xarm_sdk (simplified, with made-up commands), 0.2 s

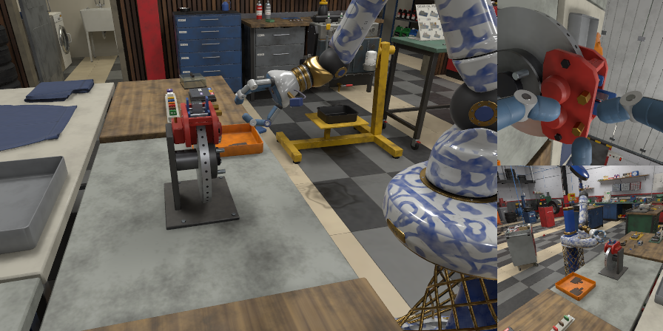R 478 -272 1047, 93 -1 -36, 32 -38 87, 35, tips 0 -27 134, 21 12 133, -21 14 133. Base. Camera 654 540 1318, -21 -86 -46, -97 24 -1
arm.set_servo_cartesian([477.9, -271.7, 1046.9, 112.3, -20.7, 81.0])
arm.set_gripper_position(211)
arm.move_thumb(0.0, -27.1, 133.9)
arm.move_index(21.3, 11.9, 132.8)
arm.move_middle(-21.2, 13.8, 133.2)
base.move(0.0, 0.0, 0.0)

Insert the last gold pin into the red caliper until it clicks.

arm.set_servo_cartesian([459.6, -271.0, 1074.2, 123.5, -18.8, 77.5])
arm.set_gripper_position(388)
arm.move_thumb(0.0, -40.8, 142.4)
arm.move_index(36.8, 20.9, 143.5)
arm.move_middle(-36.6, 21.7, 143.8)
base.move(-0.1, 0.0, 0.0)
